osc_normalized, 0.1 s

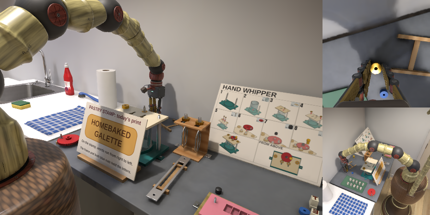R 797 101 25, -1 0 -100, -23 -97 0, 29. Base. Camera -62 -515 448, 78 53 -33, 57 -82 3

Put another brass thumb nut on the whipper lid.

[0.001, 0.003, 0.019, 0.000, 0.000, 0.000, 1.00, 0.000, 0.000, 0.000]
